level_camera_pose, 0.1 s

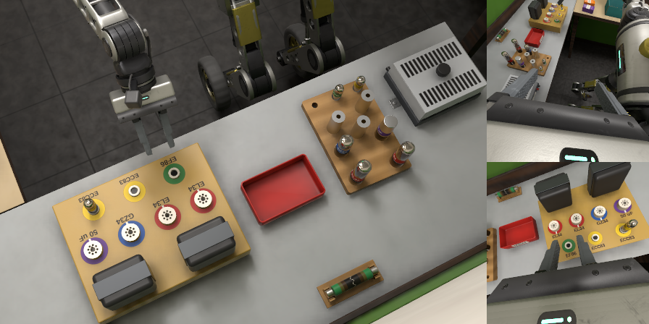R -121 1007 390, 24 74 -62, -93 0 -36, 34. L 399 842 833, -68 59 -44, -49 8 87, 110. Base. Camera 1989, 4 94 33, 100 -4 0
R470752348524574438407500464034 L600711458432559456451508587110 B500500500

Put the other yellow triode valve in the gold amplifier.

R482753354525574438407500462034
